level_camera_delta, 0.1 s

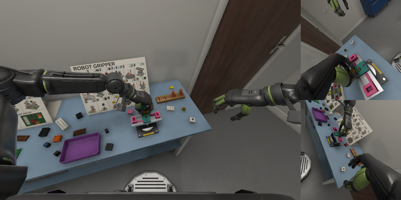R 300 362 242, 0 100 1, -77 0 64, 48, tips 15 16 124, 24 78 125, 7 78 126, -10 40 66, -21 39 59. L -31 457 320, -1 100 1, -98 -1 -19, 9, tips 27 -36 123, 25 -63 125, 4 -58 123, -10 -40 58, -21 -40 52. Base. Head 0 49. Camera 1403, 0 75 66, 100 0 0

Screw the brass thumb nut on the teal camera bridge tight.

R500500500t500500500i500500500m500500500r500500500l501500500 L501499498499535499491t482479490i497515495m502506497r500500500l501500500 B500500500 E500500
